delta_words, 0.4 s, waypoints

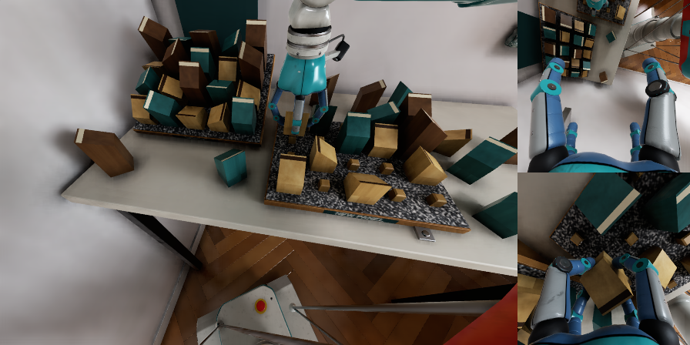R 78 208 316, 5 100 7, -17 7 -98, 38, tips 0 -25 122, 24 0 122, 0 26 122, -27 0 122. L -157 -234 260, 0 100 0, 76 0 -65, 126, tips 0 73 123, 73 0 123, 0 -73 123, -73 0 123. Base. Head -23 50. Camera 281, 0 77 64, 100 0 0

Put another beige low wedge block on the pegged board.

R left 1 down 4 tipaway 0 close 15t500522489i470500483m500469483r530500484 L right 0 tipaway 0 B500500500 E501500
